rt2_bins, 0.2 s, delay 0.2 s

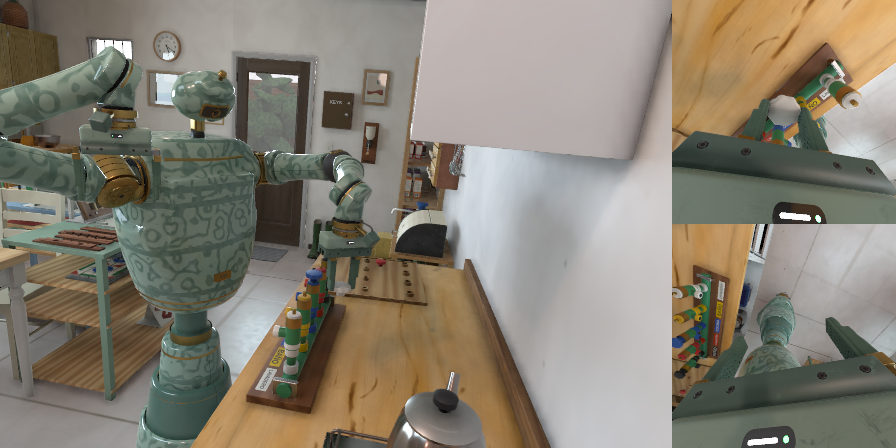R 254 -329 442, 0 0 -100, -50 -87 0, 110. L 537 16 245, -1 0 -100, -54 -84 0, 41. Base. Camera 1011 -721 619, -54 80 -26, 81 58 8

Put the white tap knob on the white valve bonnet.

0 127 127 128 128 128 128 0 128 128 128 128 128 128 184 114 121 112
